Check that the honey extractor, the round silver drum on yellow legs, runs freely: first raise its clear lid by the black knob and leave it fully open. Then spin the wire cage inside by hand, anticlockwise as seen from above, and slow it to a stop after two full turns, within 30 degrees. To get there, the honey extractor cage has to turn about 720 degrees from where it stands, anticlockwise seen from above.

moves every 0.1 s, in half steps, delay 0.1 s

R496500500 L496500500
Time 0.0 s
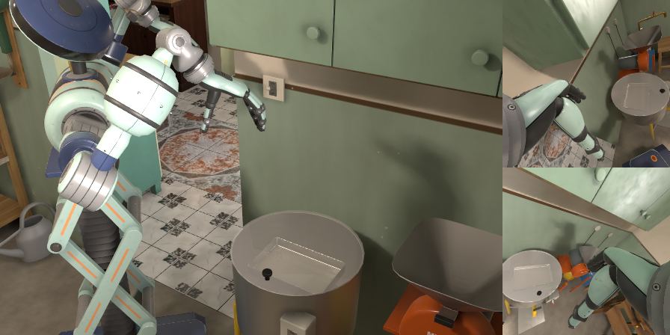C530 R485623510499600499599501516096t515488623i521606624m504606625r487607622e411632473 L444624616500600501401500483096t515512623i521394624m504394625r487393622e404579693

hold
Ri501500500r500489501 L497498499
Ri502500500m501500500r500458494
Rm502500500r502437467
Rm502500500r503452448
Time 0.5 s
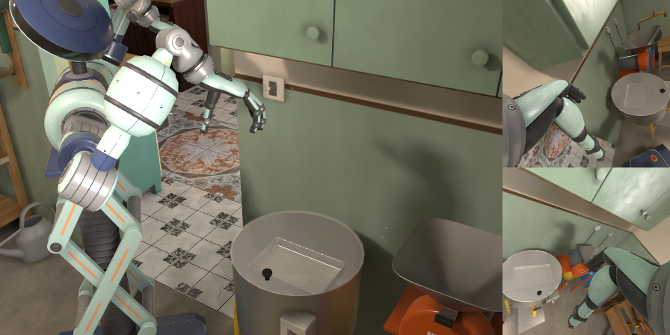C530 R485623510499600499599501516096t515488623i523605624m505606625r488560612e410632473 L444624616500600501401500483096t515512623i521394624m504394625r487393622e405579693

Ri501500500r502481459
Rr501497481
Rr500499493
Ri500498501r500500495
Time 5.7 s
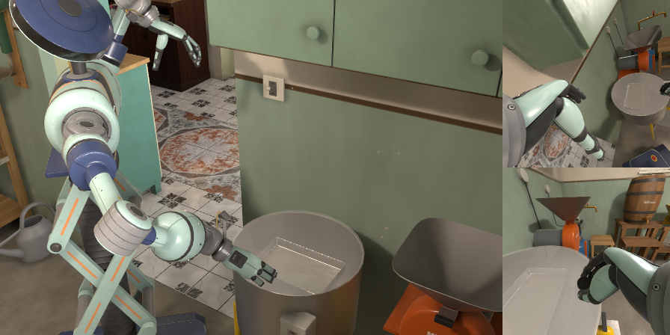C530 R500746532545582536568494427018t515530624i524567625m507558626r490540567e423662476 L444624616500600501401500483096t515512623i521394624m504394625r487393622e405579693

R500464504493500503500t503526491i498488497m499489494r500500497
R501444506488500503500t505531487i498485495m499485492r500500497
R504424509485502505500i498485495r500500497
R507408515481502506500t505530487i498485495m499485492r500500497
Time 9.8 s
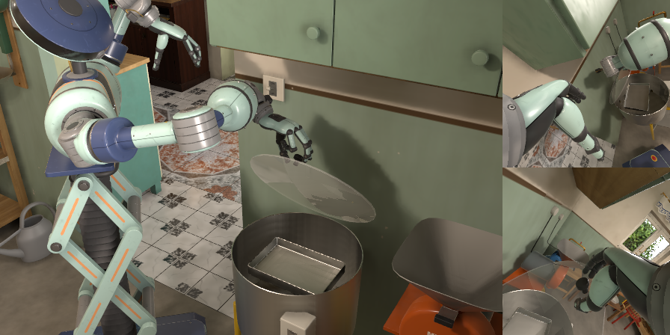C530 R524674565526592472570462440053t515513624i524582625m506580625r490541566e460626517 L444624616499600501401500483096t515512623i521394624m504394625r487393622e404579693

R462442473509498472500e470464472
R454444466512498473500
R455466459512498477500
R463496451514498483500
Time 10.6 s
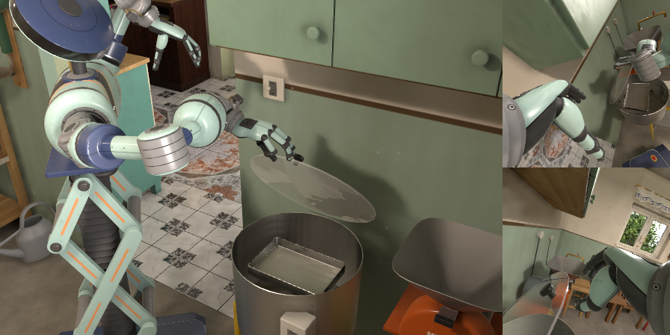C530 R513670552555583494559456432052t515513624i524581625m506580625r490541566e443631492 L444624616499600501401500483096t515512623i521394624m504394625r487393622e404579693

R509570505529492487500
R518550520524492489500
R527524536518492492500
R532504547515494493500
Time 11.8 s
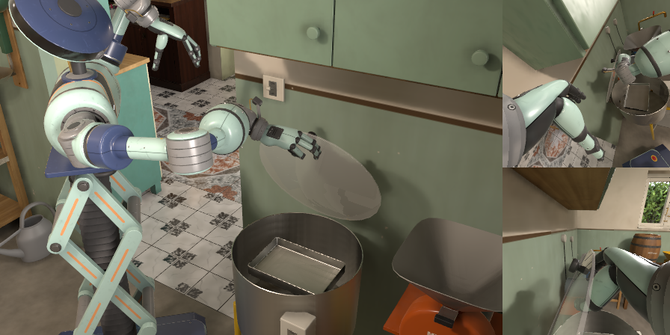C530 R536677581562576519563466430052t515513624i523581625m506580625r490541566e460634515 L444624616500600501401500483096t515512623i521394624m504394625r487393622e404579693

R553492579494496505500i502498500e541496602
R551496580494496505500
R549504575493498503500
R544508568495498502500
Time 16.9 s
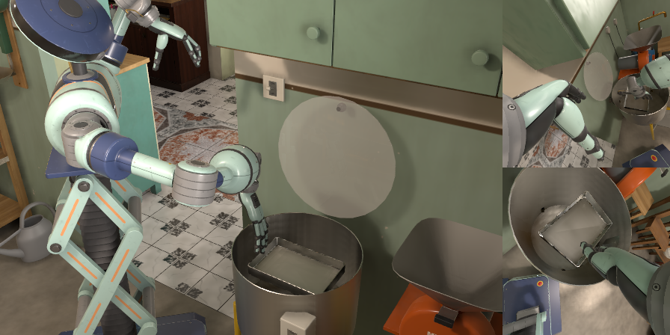C530 R482736572442581512566555449028t561601575i526640601m504648608r483639603e458655507 L444624616500600501401500483096t515512623i521394624m504394625r487393622e404580693

Rt491488515i502483514m500418512r503445518
Rt481483517i502478516m501397471r506404491
Rt473484511i501478514m501429442r507416450
Rt482490504r503460441
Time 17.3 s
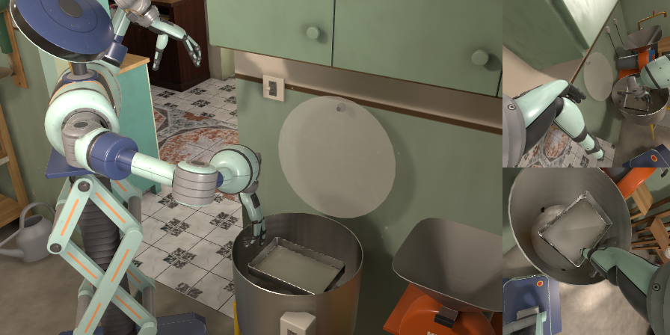C530 R482736572442581512566555449000t546587593i529620616m505547600r489556608e458655507 L444624616500600501401500483096t515512623i521394624m504394625r487393622e404580693

Rt491496500i500493503
Rt499498500m500500493
Rt500498500m500501495r500500497
R497514499e510508517
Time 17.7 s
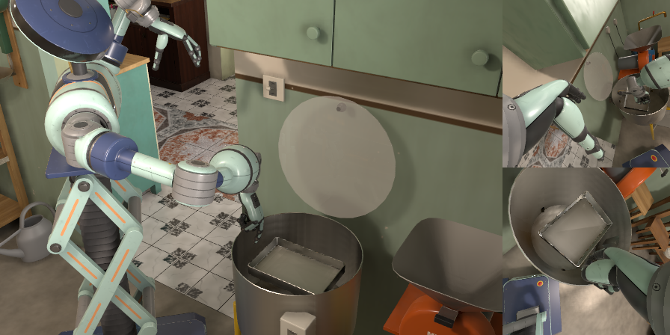C530 R482736572442581512566555449000t533580594i529610621m505539566r490537560e458655507 L444624616500600501401500483096t515512623i521394624m504394625r487393622e404580693

R497536497m500501499e512518521
R497558497e515528528
R497576497
R499572498
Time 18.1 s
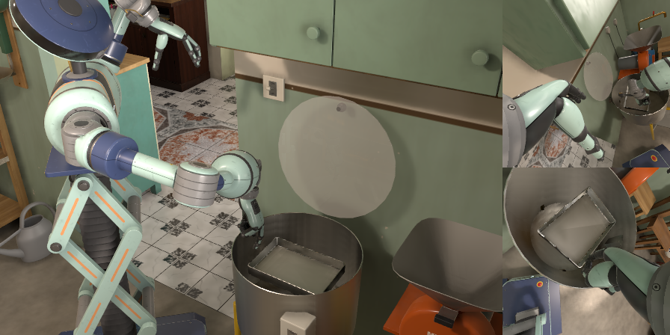C530 R482746572442581512566555449000t533578594i529610621m505540564r490537559e459659509 L444624616500600501401500483096t515512623i521394624m504394625r487393622e404579693

R497566499
R497552499
R496540500
R496522500
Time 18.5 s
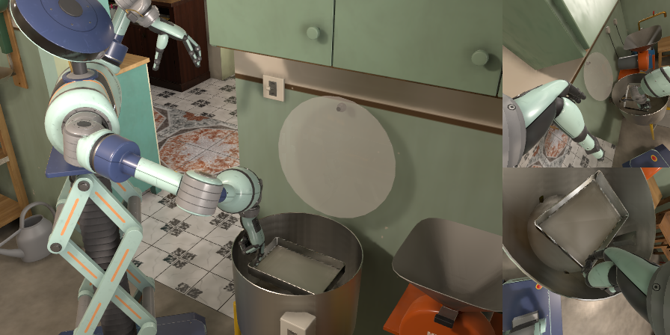C530 R482759572442581512566555449000t533578594i529610621m505540564r490537559e460666512 L444624616500600501401500483096t515512623i521394624m504394625r487393622e404579693

R497508499
hold
hold
R497498497
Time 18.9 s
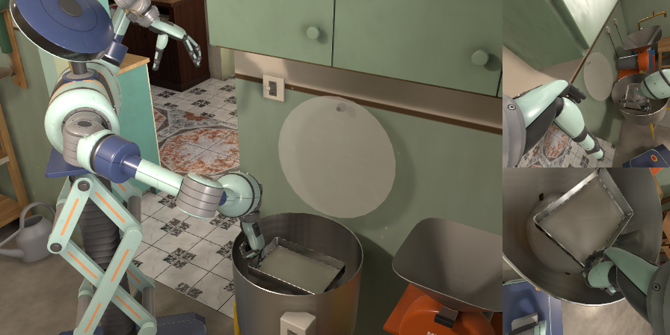C530 R482761572442581512566555449000t533578594i529610621m505540564r490537559e460667512 L444624616500600501401500483096t515512623i521394624m504394625r487393622e404579693

R496498491
R497498484497500499500
R498498470494498501500
R502500455491498500500
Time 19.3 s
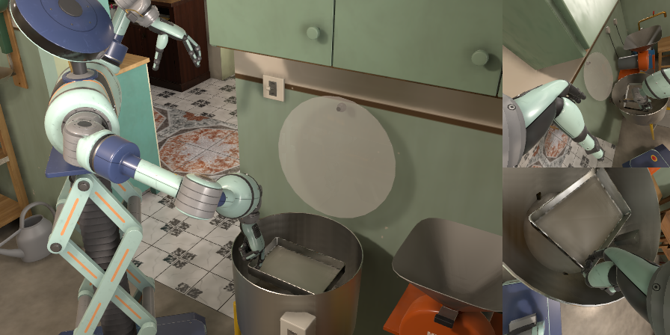C530 R482761568442581510567554448000t533578594i529610621m505540564r490537559e459666510 L444624616500600501401500483096t515512623i521394624m504394625r487393622e404579693

R510500439488500499500e498494495
R521502425487500495500e497492493
R544504417485498491500e499496498
R565506414485498487500e506502508
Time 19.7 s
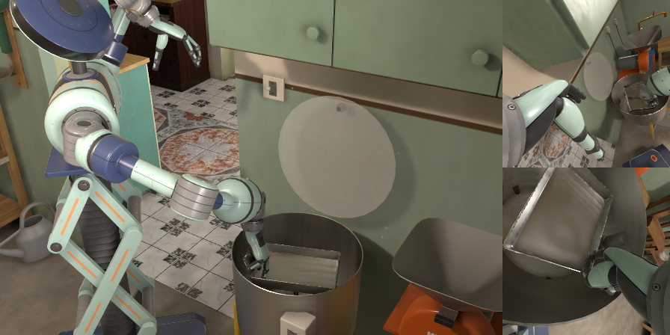C530 R488762553445584502569547444000t533578594i529610621m505540564r490537559e456664506 L444624616500600501401500483096t515512623i521394624m504394625r487393622e404579693

R590506427486498484500i499500500
R611506444489500481500
R623506476496498476500
R623506506500498476500i499501500e537530582
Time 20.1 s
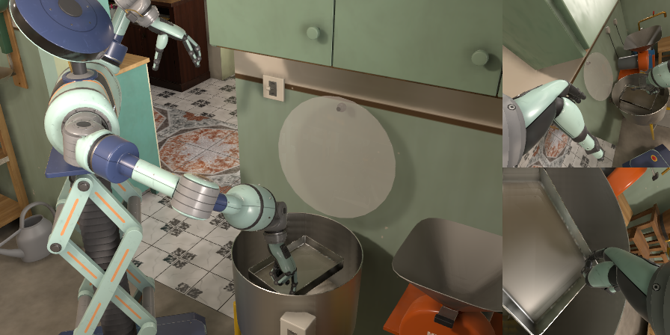C530 R512765541457590496575533442000t533578594i529609621m505540564r490537559e459665510 L444624616500600501401500483096t515512623i521394624m504394625r487393622e404579693

R615504543507498477500e540536600
R604500572512498477500e536540611
R580498600516498482500e530542616
R555496618520498487500i501501500e524540616
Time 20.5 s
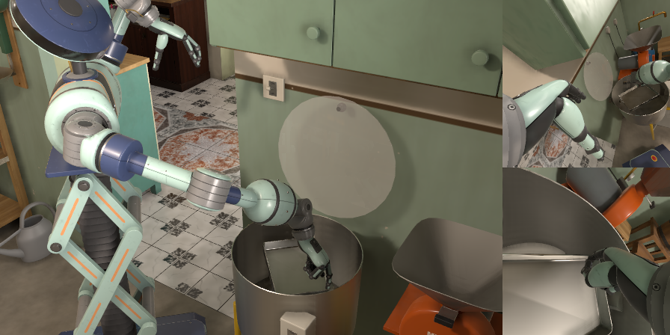C530 R536766554470595502579527445000t533578594i528610622m505540564r490537559e465670528 L444624616500600501401500483096t515512623i521394624m504394625r487393622e404579693

R521494631523498492500
R492492633523498498500
R457492624521498504500
R430492612519498509500i501500499e500510535
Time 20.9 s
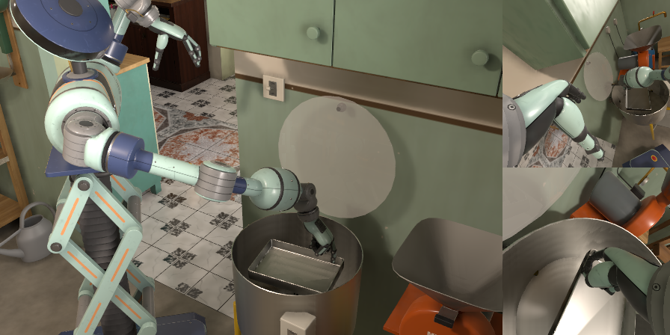C530 R536765583471594518580534451000t533578594i529610622m505540564r490537559e467673540 L444624616500600501401500483096t515512623i521394624m504394625r487393622e404579693

R405490591517498514500e502502514
R387488566513498520500e498502496
R375486534508498523500e494504476
R370488503502498523500e491502465
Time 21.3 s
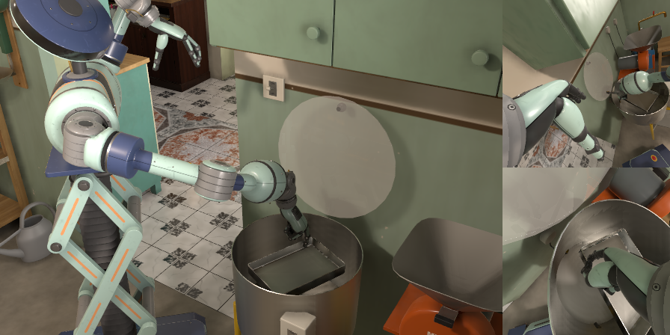C530 R513763598459587526575549456000t533578594i529611620m505540564r490537559e467671534 L444624616499600501401500483096t515512623i521394624m504394625r487393622e404579693

R372490468495498522500e489498457
R383492439490498522500e487492451
R403496412485498520500i500498501
R424498389481496515500
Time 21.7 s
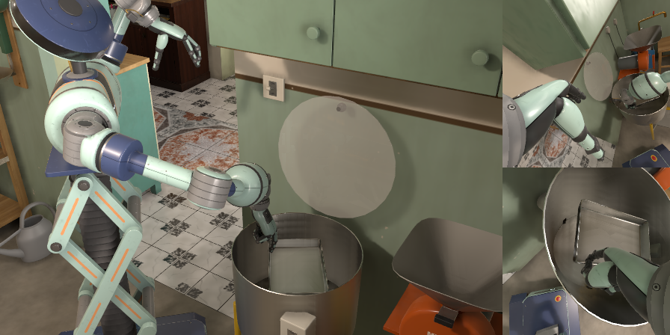C530 R488761586446582520568556453000t533578594i530611620m505540564r490537559e463668520 L444624616499600501401500483096t515512623i521394624m504394625r487393622e404579693

R455500375478496510500
R486502370477498504500i499497502e481486458
R520504373477498497500i499498501
R550504381477498493500
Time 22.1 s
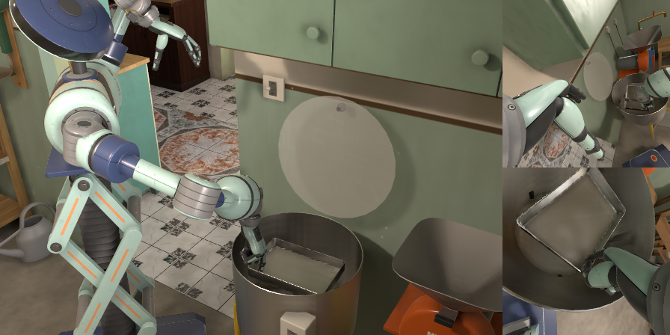C530 R485762559444583506568549446000t533578594i529609622m505540564r490537559e457664507 L444624616499600501401500483096t515512623i521394624m504394625r487393622e404579693

R578506399481498487500
R599508423486498482500i498500500
R617508452490498478500i499501500e527514549
R624506484496498476500e536522571
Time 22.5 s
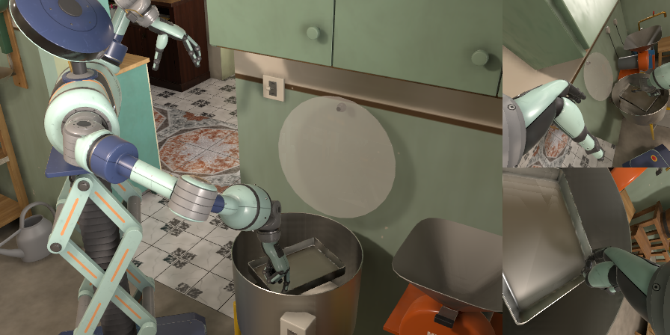C530 R506764541454589496574535442000t533578594i528608622m505540564r490537559e458665508 L444624616500600501401500483096t515512623i521394624m504394625r487393622e404579693

R625504519503498477500i500502499e540530589
R617502551509498476500e539540603
R598500581513498479500e533544612
R575498604517498484500e527542619
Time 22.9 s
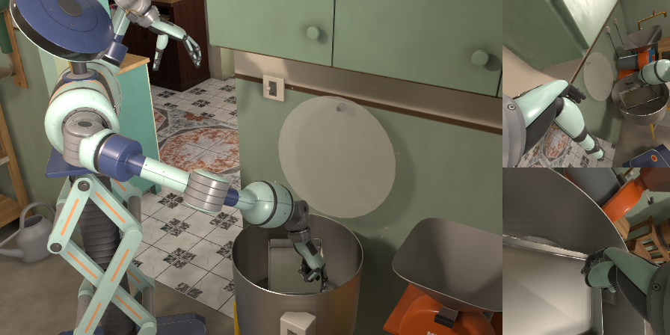C530 R532766550468595500579527445000t533578594i528610621m505540564r490537559e464670525 L444624616500600501401500483096t515512623i521394624m504394625r487393622e404579693

R544496623521498488500e519538610
R516494633523498492500i501501500e514532599
R482490631523498498500i501500500e510522577
R453488624522498505500e505516555
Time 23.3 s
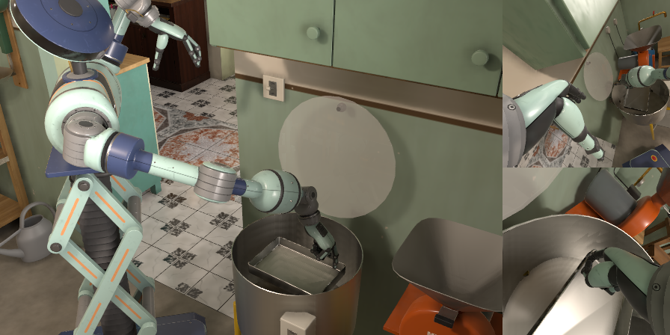C530 R538766578472595515581532450000t533578594i528610621m505540564r490537559e467673539 L444624617499600501401500483096t515512623i521394624m504394625r487393622e404579693

R423488607520498511500e502510530
R401490586516498517500
R382488555511498519500i501500500
R372490527505498522500
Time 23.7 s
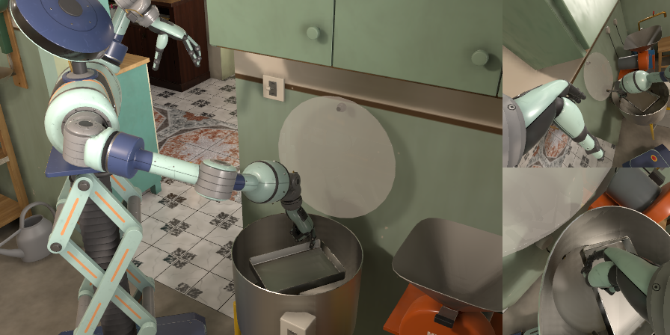C530 R518763597462589525577546455000t533578594i529611621m505540564r490537559e467672536 L444624616500600501401500483096t515512623i521394624m504394625r487393622e404579693

R372490494500498524500e494496468
R381492470495498522500
R399494446491498519500i500498501
R418496434489498516500
